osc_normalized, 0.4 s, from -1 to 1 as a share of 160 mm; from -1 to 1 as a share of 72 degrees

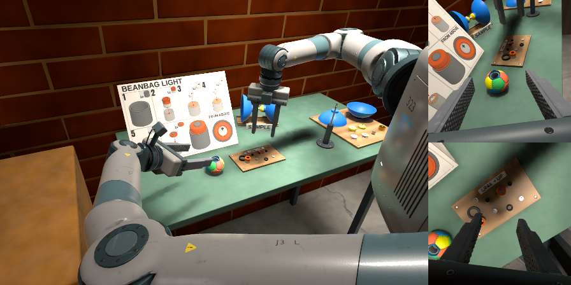R 358 -442 129, 0 0 -100, -99 13 0, 56. L 549 -234 140, -44 -79 -43, -85 52 -7, 84. Base. Camera 376 406 616, 16 -82 -55, -98 -20 2

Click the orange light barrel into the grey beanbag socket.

[0.169, 0.142, -0.220, 0.002, -0.002, -0.161, 0.12, -0.095, -0.277, -0.271, -0.050, 0.069, 0.061, -0.31, 0.000, 0.000, -0.001]
